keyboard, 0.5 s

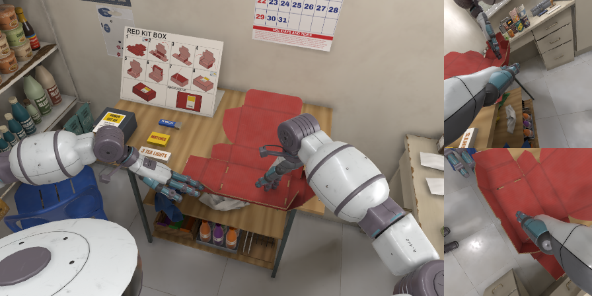R 197 822 558, 13 77 -62, -14 63 76, 34, tips 72 128 92, 37 174 124, 6 191 125. L -183 889 635, 5 100 0, -100 5 1, 35, tips 72 -128 92, 38 -178 119, 7 -189 127. Base. Camera 1720, 1 72 69, 100 -2 0

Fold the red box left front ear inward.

R> a1 f3 x4 middle 1 -1 1 L> d65 r18 w30 middle 0 -1 -1
